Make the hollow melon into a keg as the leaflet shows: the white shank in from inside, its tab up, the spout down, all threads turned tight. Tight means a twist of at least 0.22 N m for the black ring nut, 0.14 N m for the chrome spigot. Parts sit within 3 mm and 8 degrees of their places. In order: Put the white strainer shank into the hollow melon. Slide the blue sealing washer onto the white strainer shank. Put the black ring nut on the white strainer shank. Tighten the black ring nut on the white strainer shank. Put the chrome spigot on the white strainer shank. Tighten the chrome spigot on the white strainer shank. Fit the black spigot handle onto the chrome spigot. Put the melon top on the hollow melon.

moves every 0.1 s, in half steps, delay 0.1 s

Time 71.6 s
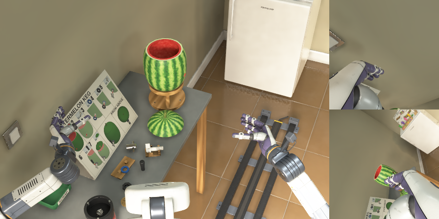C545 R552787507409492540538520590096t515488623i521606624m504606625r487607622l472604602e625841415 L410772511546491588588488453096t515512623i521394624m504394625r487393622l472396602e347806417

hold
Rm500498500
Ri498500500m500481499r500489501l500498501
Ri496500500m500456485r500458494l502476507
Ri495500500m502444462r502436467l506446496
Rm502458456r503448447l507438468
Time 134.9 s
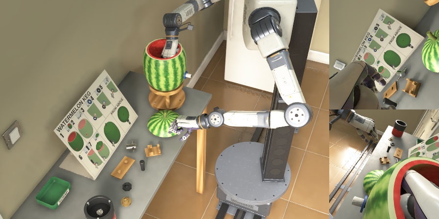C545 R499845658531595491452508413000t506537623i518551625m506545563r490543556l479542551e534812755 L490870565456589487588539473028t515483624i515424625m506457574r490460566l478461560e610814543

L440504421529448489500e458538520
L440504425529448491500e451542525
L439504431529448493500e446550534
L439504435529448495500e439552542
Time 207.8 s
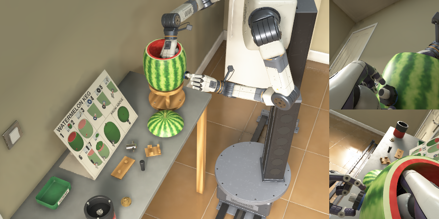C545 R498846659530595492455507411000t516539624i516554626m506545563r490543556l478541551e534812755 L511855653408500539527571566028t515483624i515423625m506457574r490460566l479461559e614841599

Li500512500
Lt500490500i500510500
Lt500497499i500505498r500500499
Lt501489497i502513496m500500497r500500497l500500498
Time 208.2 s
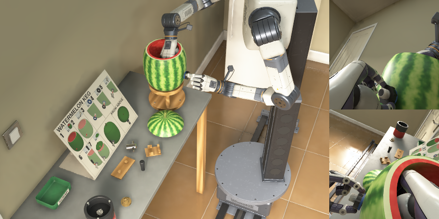C545 R498846659530595492455507411000t516539624i516554626m506545563r490543556l478541551e534812755 L511854653408500539527571565019t515477625i515429626m506457574r490460566l479461559e614841599

L500500502498500502500t502481494i503520493
Rt502517494 L500500500470500513500i503519495m500500497r500500497l501500497
L500500500433500527500t501479495i503520495m500500497r500500497
L500500500414500537500t501480495m500500497r500500497l501499498
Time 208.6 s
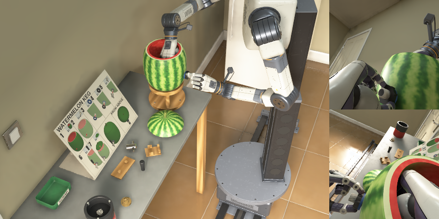C545 R498846659530595492455507411000t516538624i516554626m506545563r490543556l478541551e534812755 L511854654408500539519586546018t516476624i516430625m506457570r490460562l479461556e611841595

L500502500409500539500i502521494m500500497r500500497l500500498
L500502500409502539500m500500497r500500497l500500498
L500500500409502539500
L500500500409500539500m500500497r500499497l500499498
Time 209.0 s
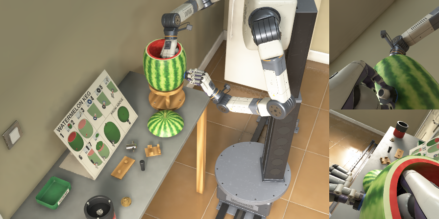C545 R498846659530595492455507411000t516538624i516554626m506545563r490543556l478541551e534812755 L511855654408500539492598481018t516476624i514430625m506456566r490460559l479460554e606840582

L500500500407500538500
L500500500409502539500
L500500500409502539500t500480494m500499498r499499499l500499498
L500500500409500539500
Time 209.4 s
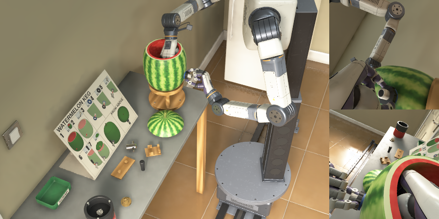C545 R498846659530595492455507411000t516538624i516554626m506545563r490543556l478541551e534812755 L511855654408499539468559425018t516477624i514431625m506456564r490459557l479459552e603835567

L500500500407500538500
L500500500410500537500t498479494r500498499
L500502502410500537500
L498498502409500539500t493480494i504520494m500499500
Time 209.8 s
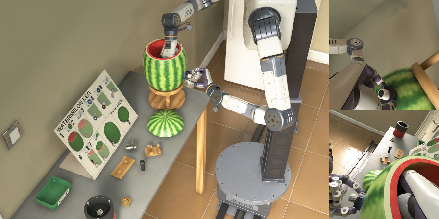C545 R498846659530595492455507411000t516538624i516554626m506545563r490543556l478541551e534812755 L511855654408500539461489408017t522476624i515432625m506455563r490458556l478458551e596827553

L498494500412500537500t490480494e370448436
L498494498435500527500t486481495
L500496498464500514500t485484495i503520494
L500496500481500508500
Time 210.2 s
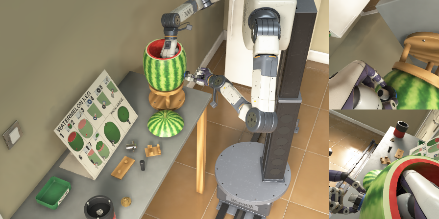C545 R498846659530595492455507411000t516538624i517553626m506545563r490543556l478541551e534812755 L511855653408499539469442425015t525472623i515430625m506455563r490457556l478458551e577820544

L502496500485500506500t484485495
L500496500485500506500
L500496502487500505500
L502496502487500507500
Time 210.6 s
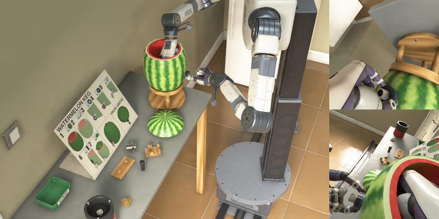C545 R498846659530595492455507411000t516538624i517553626m506545563r490543556l478541551e534812755 L511855653408500539471434431015t524472623i514430625m506455563r490457556l478458551e573819544

L502496502485500506500t483485495i504523493
L502496502485500506500
L502496502485500506500i504524492
Rt503519492i503485494 L502494504487500507500e479498504
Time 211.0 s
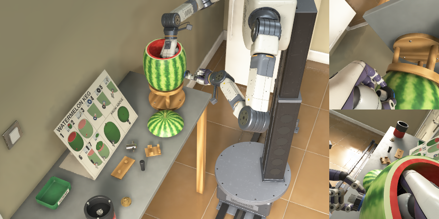C545 R498846659530595492455507411000t516537625i517552626m506545563r490543556l478541551e534812755 L510855653408500539474426438013t521471623i515431625m506455563r490457556l478458551e571819544

L502494504487500507500
L502494504479500510500
L504494504470500513500
L502492504470500513500
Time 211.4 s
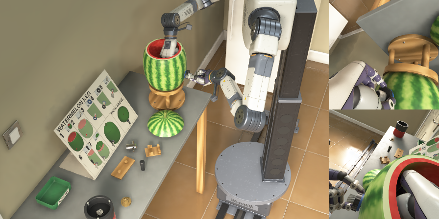C545 R497846660530595493455507411000t518535625i521551626m506545563r490543556l478541551e534811755 L510856653408500538479416450008t518468622i516434624m506455563r490457556l478458551e567819546

L503492506479502510500t489491497i503520494
L503492506485502506500
L503494506487500507500
Rt502522492i498489495 L503494508489500507500t501488496i501516495
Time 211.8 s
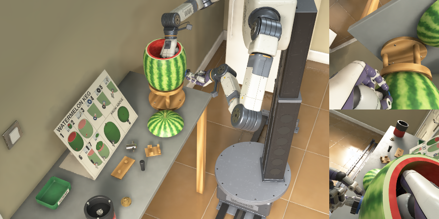C545 R498846660530595493455508411000t517533625i521549625m506545563r490543556l478541551e534811755 L510855653408500539484409462000t515463622i518440623m506455563r490457556l478458551e564820548

Rt503523492i498491496 L503494506489500507500
L503494506481500508500t501492497i500513496
Ri500492497 L501494506472500513500t499497499i499511496
Rt505523492i501492497 L501494506477502512500t498501501i499507498
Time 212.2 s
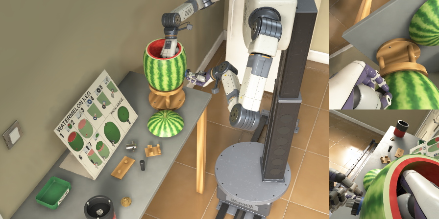C545 R498846660530595493455507411000t516533625i517549625m506545563r490543556l478541551e534811755 L511855653408500538490403476000t518459621i517440624m506455563r490457556l478458551e563823551

Lt497505502i499504499
Lt497507502i500502499
Lt497508502i500501500m500501501r500500501l500500501
Lt497508502i500501500m500501503r500501502l500501502
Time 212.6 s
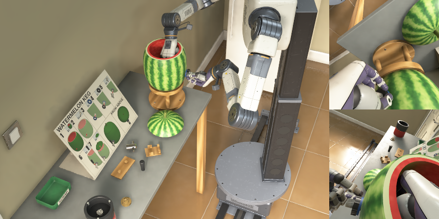C545 R498846660530595493455507411000t516533625i517549625m506545563r490543556l478542551e534811755 L511855653408500539493402482003t518464622i516437625m506455563r490457556l478458551e562824552

Lt497506501i499501500m500501504r500501503l501501503
L498500500500500500500m500501504r500501504l501501503
Lm500501504l501501503
Lr500501503
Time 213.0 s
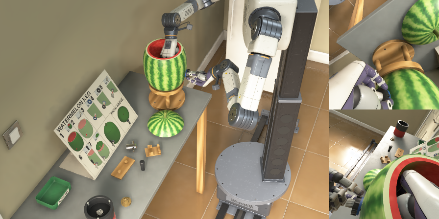C545 R498846660530595493455507411000t516534625i517549625m506545563r490543556l478541551e534811755 L511855653408499539493402482009t515470623i516436625m506457568r490459560l479460554e562823552

Lm500500502l500500502
Ll500500501
Lt500502501i499500500m500500501r500500501l500500501
Lt500508501i499494500m500500502r500500502l500500501
Lt500514501i499487500m500501503l500500502
L500502500t500514500i499485500m500501503r500500502
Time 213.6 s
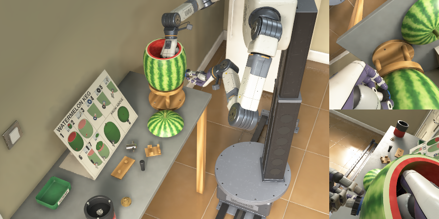C545 R498846660530595493455507411000t516534625i517549625m506545563r490543556l478541551e534811755 L511854653408499539493402482015t515474624i515432625m506457571r490459563l478460557e562824553

Lt500510500i500488500m500500502r500500502l500500502
Rt504522492i502489496 Li500494500m500499502
Li500499500
Ll501501501
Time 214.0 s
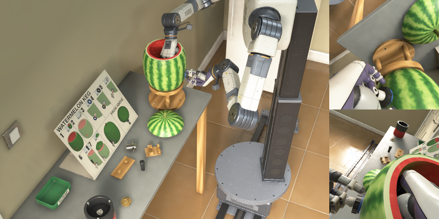C545 R498846660530595493455507411000t516536625i517551626m506545563r490543556l478541551e534812755 L511854653408499539493402482034t515486624i515418625m506457574r490459565l478460559e562824553

hold
Ri501487495
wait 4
L498502496
L498502496502500500500
hold
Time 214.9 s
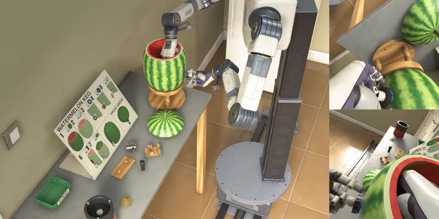C545 R498846660530595492455507411000t516536625i517551626m506545563r490543556l478541551e534812755 L511855653408499539493402482034t515487624i515419625m506457574r490459566l479461560e562823552

hold
hold
L501498508500496498500t500497500i500503500
L504498519500490498500t501490499i501510499m500500498r500500499l500500498
L506498521500490498500t500495500i500504500m499500500r500501500l500500499
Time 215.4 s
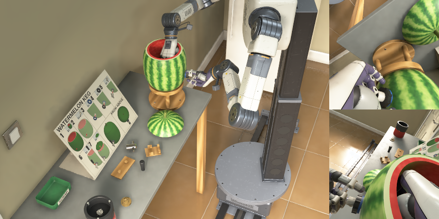C545 R498846659530595492455507411000t516536625i517551626m506545563r490543556l478541551e534812755 L511855654407500537493402481032t515486624i515421625m506457574r490459566l479461560e562826555

L506498515506492497500t500501500i500499500r500500501l500500501
L503500506542494484500m500500501l500500501
L500500502582498471500
L498500498602500465500
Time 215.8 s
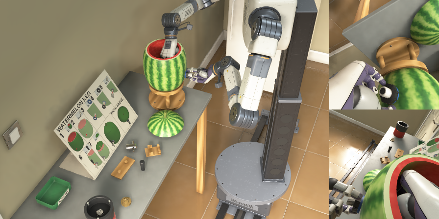C545 R498846660530595492455507411000t516536625i517552626m506545563r490543556l478541551e534812755 L512854657405500532487409461030t515484624i515422625m506457574r490460566l479461560e567825553

L500498498604500465500
L502500500592502470500
L504502500577502474500
L504504500573502476500
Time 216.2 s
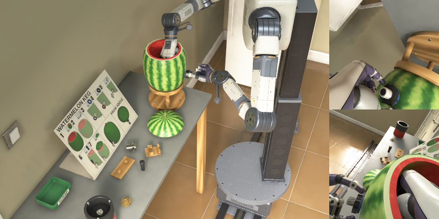C545 R498846659530595492455507411000t516536625i517551626m506545563r490543556l478541551e534812755 L512854657405501532470468410031t515485624i515422625m506457574r490459566l479461560e589826551

L502504498581502473500
L500504496592500470500
L499502494567498477500
L498500496529498491500
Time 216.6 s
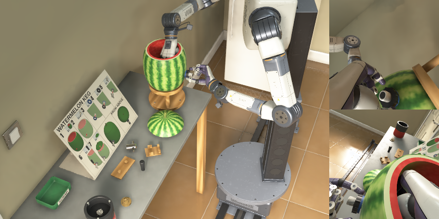C545 R498846659530595492455507411000t516536625i517552626m506545563r490543556l478541551e534812755 L512854657406501533468524408031t515485624i515422625m506457574r490459566l479461560e612834571

hold
hold
L496500496t500495500i500503500
L497502492t500487500i500512500
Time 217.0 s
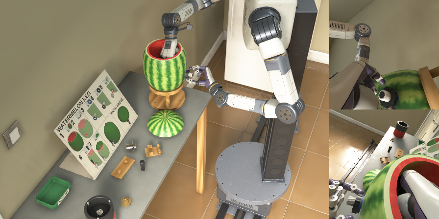C545 R498846659530595492455507411000t516536625i517552626m506545563r490543556l478541551e534812755 L512854657405501532469530410031t515485624i515422625m506457574r490459566l479461560e613834572

Lt500487500i500512500
Lt500499500i500503500
Lt501496499i501503499m500500499r500500499l500500499
Lt501488497i502511497m500500497r500500497l500500497
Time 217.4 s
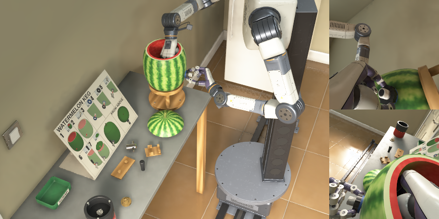C545 R498846659530595492455507411000t516536625i517552626m506545563r490543556l478542551e534812755 L512855656405501532469530410021t515479625i515429626m506457574r490459566l479461560e613834572

L496500496500502500500t501481495i502517495l501500497
L497500492500506500500t501482495m500500497r500500497
L495500491500506500500t501480495i502520495m500500497r500500497l501499497
L495500489500506500500m500500497
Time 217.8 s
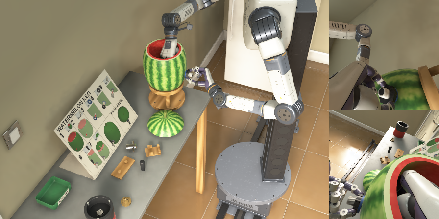C545 R498846659530595492455507411000t516537624i517552626m506545563r490543556l478541551e534812755 L511854655406501535466530411018t516476624i515429625m506457570r490460562l479461556e611834570

L497500490500506500500m500500497r500500497
L497500492500506500500i503521494m500500497r500500497l500500498
L497500494500504500500
Rt503520491 Lt500484496m500500497r500499497l500500498
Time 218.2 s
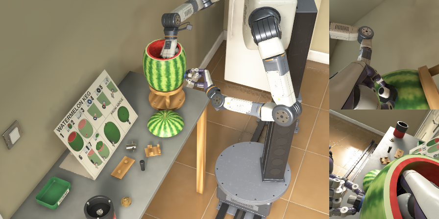C545 R498846659530595492455507411000t516538624i517553626m506545563r490543556l478541551e534812755 L511854654408501539463529412017t516474624i515428626m506456566r491460559l479460553e608833567

hold
hold
L498498500500494500500m500499498r499499499l500499499
L500498504498490502500
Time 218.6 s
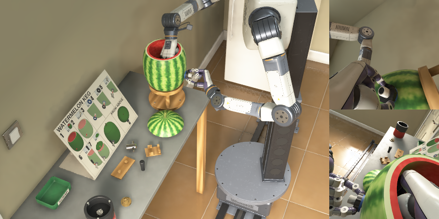C545 R498846659530595492455507411000t516538624i517553626m506545563r490543556l478541551e534812755 L511854654408501538464529412017t516474624i515428626m506456564r490459557l479460552e609834568

L502498504491494505500
L500498502483498508500t500482495r500499499l500499499
L498498500479500508500
L500500500479500508500
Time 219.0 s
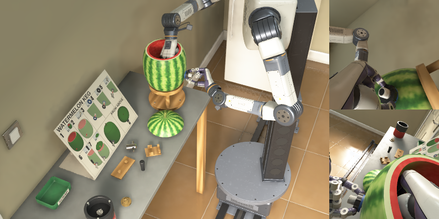C545 R498846659530595492455507411000t516538624i517553626m506545563r490543556l478541551e534812755 L511854654406500535465519408019t518476624i515429625m506455563r490458556l478458551e610833567

L500500500477500508500t496481495
L498500500477500508500
L498500500477500510500
L498500498477500510500t493481494
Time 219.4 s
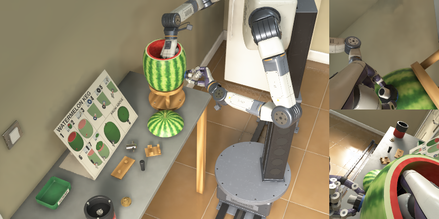C545 R498846659530595492455507411000t516538624i517553626m506545563r490543556l478541551e534812755 L511854654406500535465501406019t520476624i514429625m506455563r490457556l478458551e607831562

L498500498477500510500
L498500498477500508500
L500500500477500508500
L500502500477500508500t493482495i504521494
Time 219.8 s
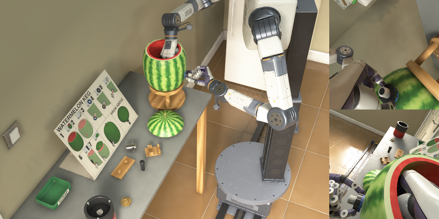C545 R498846659530595492455507411000t516538624i517553626m506545563r490543556l478541551e534812755 L511854654406500535466484407018t519475624i514429625m506455563r490457556l478458551e600828555

L500502500477500508500
L500500500477500508500
L498500498477500510500
L498502498477502510500t492482495i504521494
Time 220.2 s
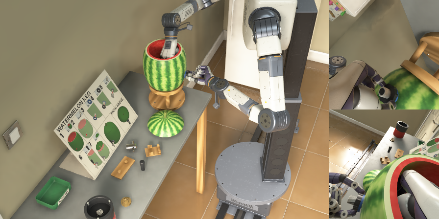C545 R498846659530595492455507411000t516538624i517553626m506545563r490543556l478541551e534812755 L511854655406500535467468411018t519475624i514429625m506455563r490457556l478458551e589824548

L498502498477500508500
L498502498477500508500t490482495
L498502498483500506500
hold
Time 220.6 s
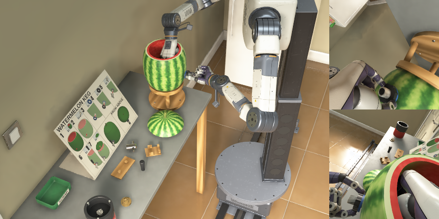C545 R498846659530595492455507411000t516538624i517553626m506545563r490543556l478541551e534812755 L511854654406500535469454417018t519475624i514429625m506455563r490457556l478458551e578820544

Lt488483495
L500496500
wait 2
L500500500500500500500
hold
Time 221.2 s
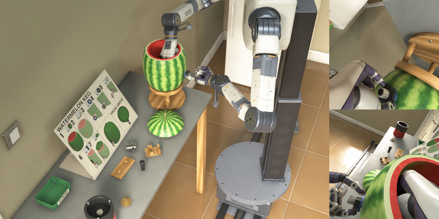C545 R498846659530595492455507411000t516538624i517553626m506545563r490543556l478541551e534812755 L511855654406500535469454417018t517475624i515429625m506455563r490457556l478458551e578820544

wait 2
Lt494485496i503521495
Lt496493498i502509498
Lt500501500i500499500
Lt499503500i500497500
Lt499504500i500496500
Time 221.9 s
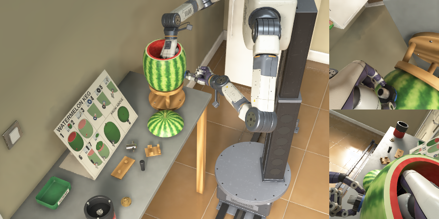C545 R498846659530595492455507411000t516538624i517553626m506545563r490543556l478542551e534812755 L511855654406500535469454417020t518476624i515427625m506455563r490457556l478458551e578820544

Lt498509500i500493500m500501504r500502502l500501501
Lt498508500m500501506r500502506l500502505
Lt498505500i500498500m500500507r500500505l500502504
Lm500500506r500501503l500500504
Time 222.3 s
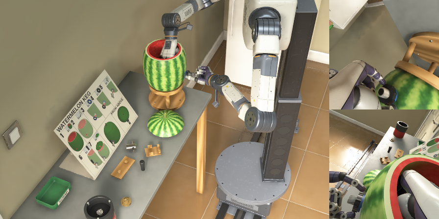C545 R498846659530595492455507411000t516538624i517553626m506545563r490543556l478541551e534812755 L511854654406500535469454417031t516484624i515420625m506457567r490459560l478460554e578820544

Lm500500505r500500502l501501504
Lm500500504r500500502l501501504
Lr500500502
Lr500500502l500500502
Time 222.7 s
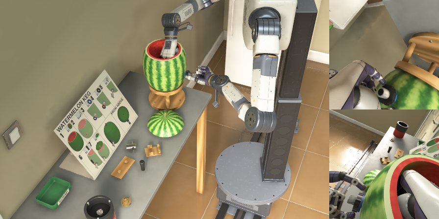C545 R498846659530595492455507411000t516538624i517553626m506545563r490543556l478541551e534812755 L511855654406500535469454417031t515485624i515421625m506456574r490459563l479461559e577820544

Rt503518494i502487495 Lt500501500i500499500r500500502
Rt501508498i501494498 L515498494r500500502
Rt500499500i500501500 L534498488
Rt500498499i500503500 L533504477502500500500
Rt500496499i499505500 L515514469508500501500
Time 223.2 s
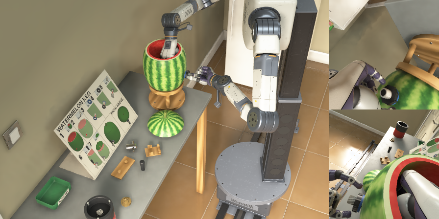C545 R498846659530595492455507411000t516536624i517554626m506545563r490543556l478541551e534812755 L516854652406500535469454417032t515485624i515421625m506456574r490459565l478461560e584819543

Rt500489500i498514499m500498503r500499502l500499501 L502522466510498501500
R496496502i498512499m500499503r500500504l500498505 L492524459510498501500e638530559
R492492503t499495501i499507500m500499507r500499504l500499504 L483522450510498501500
R489488505t499501500m500501505r500497505l501498504 L478520443508496501500
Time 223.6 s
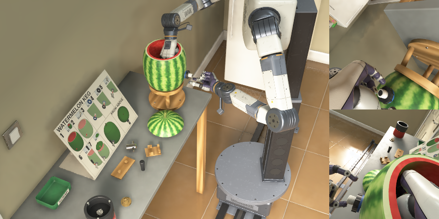C545 R497845659530595492455507411015t516526624i515567625m506544566r490543560l478540554e533811755 L515859643406497534470461413032t515485624i515421625m506456574r490459565l478461560e610824553

R485486506500498502500i500499500m500500504r500497504l501499504 L474512443510496503500
R477480508503494512500m500500502r500499504l501499504 L482498426508496503500
R471472509503490525500m500500502r500501503l500501503 L494480403504496502500
R471456509505486531500m500500502r500500502l500500501 L513460397498498502500
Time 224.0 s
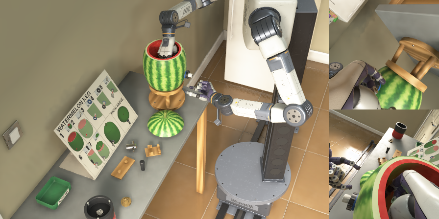C545 R493842661524597494457505410012t515528624i515566625m507544570r490540564l479539558e532809755 L512860629405494532472465411032t515485624i515421625m506456574r490459565l478461560e620822557

R475440511505486531500m500500502l500500501 L529446399494498503500
R483418508504490523500m500500502r500500501 L540438408492500501500
R491400505m500500502 L545432414488502499500
R496396502502498502500 L544432426488504499500
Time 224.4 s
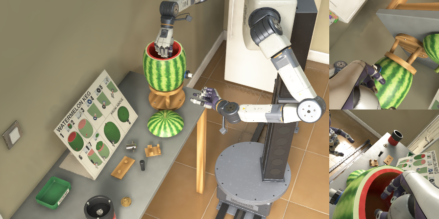C545 R487827663505600498465500406012t515528624i515566625m507544573r490540566l479539560e527801757 L518848608405495532472460413032t515486624i515421625m506456574r490459565l478461560e630804546

R498402500 L543438438490504499500e553424494
R500422498500500500500 L535452453492502499500e552454518
R502446500 L526466469494500499500e543478527
R502472500 L514482483496500500500e528494521
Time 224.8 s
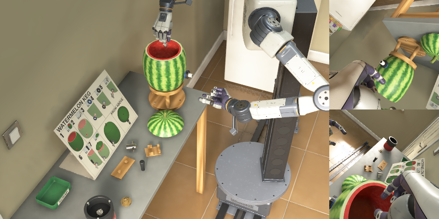C545 R487807663505600498465500406012t515528624i515566625m507544574r490540566l479539560e522792755 L527836595406500535469454417032t515486624i515421625m506456574r490459565l478461560e639792547

hold
hold
hold
hold
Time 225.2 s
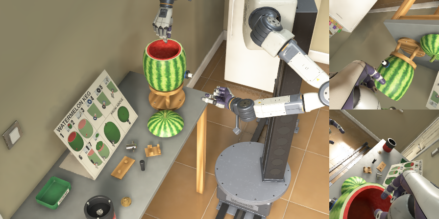C545 R487806663505600498465500406012t515528624i515566625m507544574r490540566l479539560e521792755 L528835594406500535469453417032t515486624i515421625m506456574r490459565l478461560e641792548

hold
hold
R500500502 L502498502
hold
